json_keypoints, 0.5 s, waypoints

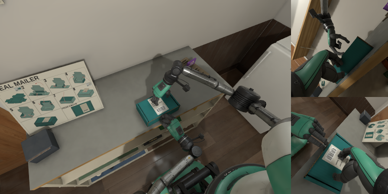R 549 -31 888, 2 -21 -98, -3 98 -21, 57, tips 15 13 124, 24 88 126, 5 83 126, -10 40 66, -21 39 59. L 447 14 839, 75 29 -59, -64 9 -77, 21, tips 15 -29 124, 24 -64 125, 6 -65 125, -10 -40 66, -21 -39 59. Base. Camera 223 251 1578, 47 -25 -85, -47 -89 0
{"right": {"points": [546.4, -6.1, 1004.8, 549.9, -69.2, 895.7, 547.7, 6.5, 879.3], "thumb": [14.7, 13.4, 124.2], "index": [24.1, 88.3, 125.7], "middle": [5.3, 83.4, 126.4], "ring": [-9.8, 40.3, 65.9], "little": [-21.2, 38.9, 59.5]}, "left": {"points": [356.9, -20.8, 910.4, 434.3, 15.6, 823.8, 460.3, 11.8, 855.1], "thumb": [14.8, -28.8, 124.5], "index": [24.0, -64.2, 125.3], "middle": [6.0, -65.1, 125.2], "ring": [-9.6, -40.3, 65.8], "little": [-21.3, -38.8, 59.4]}, "base": [0.0, 0.0, 0.000]}

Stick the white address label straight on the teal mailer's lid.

{"right": {"points": [505.5, -6.8, 995.3, 507.7, -70.5, 886.9, 505.2, 2.4, 869.9], "thumb": [14.7, 13.5, 124.2], "index": [24.6, 81.3, 125.5], "middle": [7.2, 84.3, 126.7], "little": [-21.0, 38.9, 59.5]}, "left": {"points": [359.8, -20.5, 908.9, 436.4, 16.0, 821.6, 462.7, 12.1, 852.6], "thumb": [14.7, -29.1, 124.4], "index": [24.1, -65.0, 125.5], "middle": [6.2, -64.7, 125.3], "little": [-21.2, -38.8, 59.5]}, "base": [0.1, -0.3, 0.000]}
